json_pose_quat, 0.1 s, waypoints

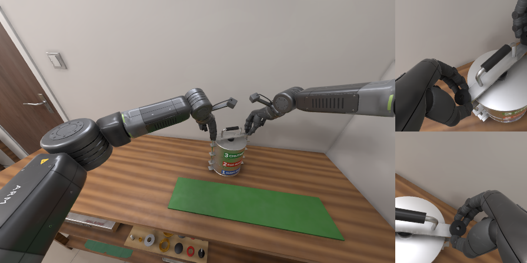R 632 -247 217, 1 24 -97, 100 -8 -1, 21, tips 15 29 124, 24 66 125, 6 65 124, -10 40 61, -21 40 55. L 592 -76 216, -3 -24 -97, -100 8 1, 20, tips 17 -30 124, 24 -64 125, 6 -66 124, -10 -40 61, -21 -39 55. Base. Head -1 29. Camera 119 -3 551, 84 -1 -55, -1 -100 0
{"right": {"position": [0.632, -0.247, 0.217], "rotation": [0.083, -0.731, -0.672, -0.087], "gripper": 0.021, "thumb": [0.015, 0.029, 0.124], "index": [0.024, 0.066, 0.125], "middle": [0.006, 0.065, 0.124], "ring": [-0.010, 0.040, 0.061], "little": [-0.021, 0.040, 0.055]}, "left": {"position": [0.592, -0.076, 0.216], "rotation": [0.093, 0.674, -0.728, 0.078], "gripper": 0.020, "thumb": [0.017, -0.030, 0.124], "index": [0.024, -0.064, 0.125], "middle": [0.006, -0.066, 0.124], "ring": [-0.010, -0.040, 0.061], "little": [-0.021, -0.039, 0.055]}, "base": [0.000, 0.000, 0.000], "head": [-0.009, 0.513]}

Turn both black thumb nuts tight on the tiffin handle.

{"right": {"position": [0.633, -0.247, 0.217], "rotation": [0.071, -0.810, -0.574, -0.095], "gripper": 0.006, "thumb": [0.018, 0.041, 0.121], "index": [0.023, 0.060, 0.123], "middle": [0.006, 0.060, 0.123], "ring": [-0.010, 0.040, 0.059], "little": [-0.021, 0.040, 0.053]}, "left": {"position": [0.594, -0.075, 0.217], "rotation": [0.103, 0.580, -0.806, 0.067], "gripper": 0.007, "thumb": [0.015, -0.047, 0.118], "index": [0.023, -0.056, 0.123], "middle": [0.006, -0.059, 0.122], "ring": [-0.010, -0.040, 0.060], "little": [-0.021, -0.039, 0.053]}, "head": [-0.013, 0.513]}
